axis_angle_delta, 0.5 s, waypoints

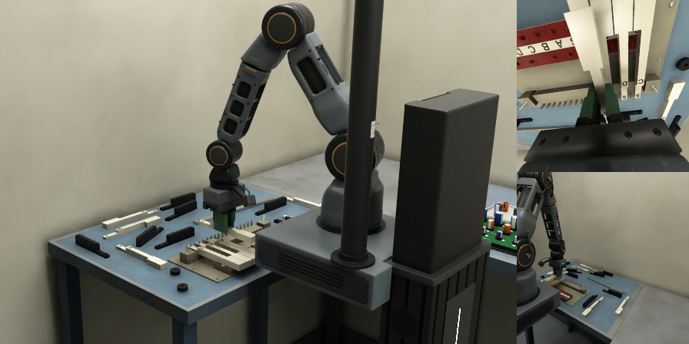R 355 111 80, 0 0 -100, -1 100 0, 12. Base. Camera -786 1279 735, 63 -71 -30, -75 -67 2

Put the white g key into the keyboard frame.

position: -2.5 -3.1 -2.0; rotation: -0.01 0.00 -1.00 0.5; gripper: 0.0
base: 0.0 0.0 0.0
